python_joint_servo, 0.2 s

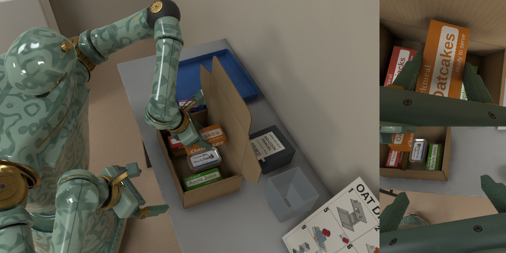R joints 83 57 -30 142 -125 107 -1, 445 -161 245, 49 50 -72, 72 -70 0, 110. L joints 136 15 -112 112 -132 105 91, 546 89 148, 52 29 -80, 49 -87 0, 59. Torso joints 175. Base. Camera 604 -543 1005, -10 61 -79, 99 16 0
right.servo_j([1.455, 0.988, -0.524, 2.474, -2.187, 1.861, -0.022])
right.gripper.move(0.110)
left.servo_j([2.378, 0.262, -1.963, 1.959, -2.309, 1.829, 1.580])
left.gripper.move(0.059)
torso.move(0.175)
base.move(0.000, 0.000, 0.000)

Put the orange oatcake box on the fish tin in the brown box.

left.servo_j([2.375, 0.261, -1.963, 1.961, -2.313, 1.826, 1.583])
left.gripper.move(0.056)
